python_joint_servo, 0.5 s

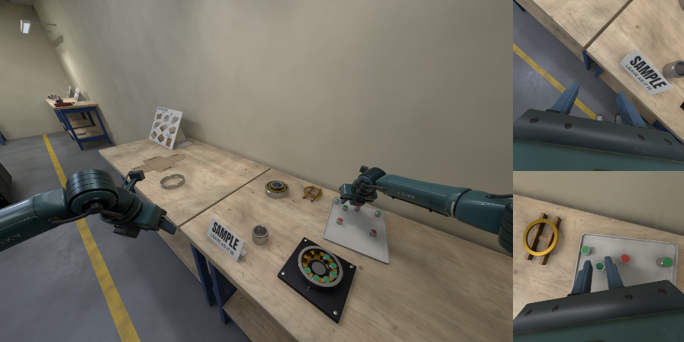R joints 85 45 -104 62 -104 46 37, 672 -393 50, 52 -10 -85, -19 -98 0, 24. L joints 64 67 -60 125 -113 82 44, 455 257 149, 43 -9 -90, -18 -98 1, 68. Torso joints 409. Base. Head -1 29. Camera 120 -2 513, 87 -2 -49, -2 -100 0
right.servo_j([1.492, 0.785, -1.811, 1.077, -1.815, 0.809, 0.649])
right.gripper.move(0.024)
left.servo_j([1.124, 1.161, -1.052, 2.177, -1.967, 1.423, 0.774])
left.gripper.move(0.068)
torso.move(0.409)
base.move(0.000, 0.000, 0.000)
head.move(-0.020, 0.514)

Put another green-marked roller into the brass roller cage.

right.servo_j([1.466, 0.777, -1.815, 1.066, -1.828, 0.783, 0.662])
right.gripper.move(0.030)
